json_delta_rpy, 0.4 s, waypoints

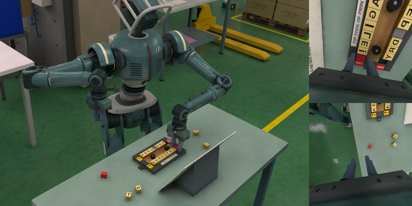R 291 -327 261, 0 1 -100, 95 33 0, 28. L 371 46 36, 1 0 -100, -97 -26 -1, 30. Base. Camera 1511 -843 1163, -72 47 -52, 52 85 6

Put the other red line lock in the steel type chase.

{"right": {"position": {"x": 2.8, "y": -0.2, "z": -8.3}, "rotation": {"roll": 0.0, "pitch": 0.0, "yaw": 1.0}, "grip": 0.36}, "left": {"position": {"x": 0.0, "y": 0.0, "z": 8.2}, "rotation": {"roll": 0.1, "pitch": 0.3, "yaw": 0.0}, "grip": 0.27}}
